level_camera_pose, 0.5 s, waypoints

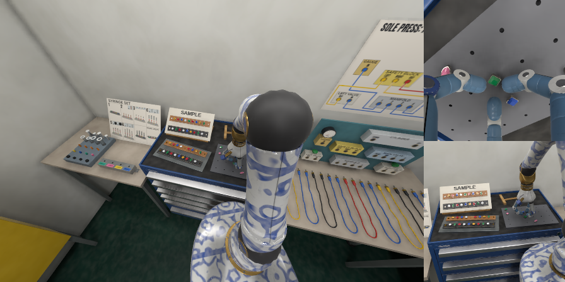R 117 609 410, 0 100 0, -17 0 99, 22, tips 0 -19 132, 16 9 133, -16 9 133. Base. Camera 1605, 0 74 67, 100 0 0
R529652353500600500483500599022t500500500i500500500m500500500 B500500500

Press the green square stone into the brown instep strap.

R529657353500600500483500599022i501500500
